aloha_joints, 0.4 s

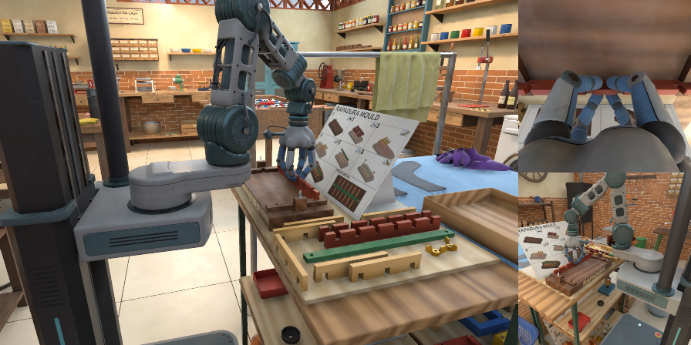R joints -6 -26 4 133 -1 44 -15, 454 161 865, -2 0 -100, 67 74 -1, 16, tips 0 -18 156, 18 0 157, 0 17 157, -17 0 157. Torso joints 542. Base. Camera 123 -736 1187, 22 92 -31, 97 -23 -1
[-0.096, -0.454, 0.075, 2.322, -0.015, 0.762, -0.270, 0.10, 0.000, -0.018, 0.156, 0.018, 0.000, 0.157, 0.000, 0.017, 0.157, -0.017, 0.000, 0.157, 0.542, 0.000, 0.000, 0.000]

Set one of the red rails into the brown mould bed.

[-0.096, -0.454, 0.078, 2.322, -0.015, 0.759, -0.271, 0.15, 0.000, -0.021, 0.156, 0.022, 0.000, 0.156, 0.000, 0.021, 0.157, -0.021, 0.000, 0.157, 0.542, 0.000, 0.000, -0.001]
